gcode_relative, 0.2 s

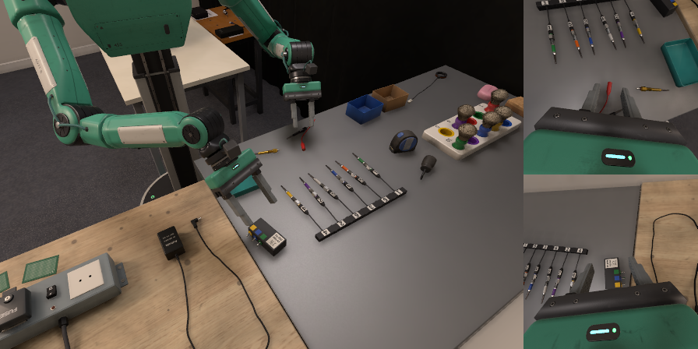R 739 162 115, 61 36 -70, 48 -88 -4, 66. L 435 406 69, 62 -15 -77, -25 -97 -1, 40. Camera 1120 52 630, -66 21 -72, 32 95 -2

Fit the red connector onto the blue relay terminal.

T1 G91 G1 X18.3 Y17.8 Z-33.5 A-2.3 B1.8 C-1.8 S59.9
T2 G91 G1 X2.9 Y-2.4 Z-21.8 A0.1 B1.0 C-0.3 S29.7
